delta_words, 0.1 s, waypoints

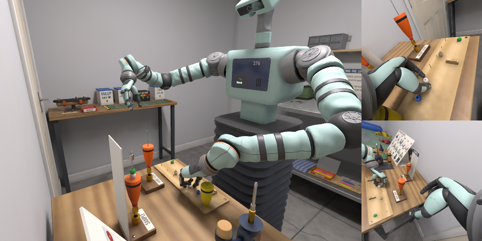R -179 158 738, 39 91 -15, -35 0 -94, 32, tips 13 9 105, 13 70 106, 5 36 62. L 32 387 550, 0 94 35, 100 0 -1, 9, tips 13 -24 104, 13 -55 105, 5 -36 62. Base. Camera 407, 0 28 96, 100 -1 0

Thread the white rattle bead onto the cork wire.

R right 0 tipaway 0 open 1t500499500m500500500 L right 0 close 5t500497500i500504500m500500500 B500500500
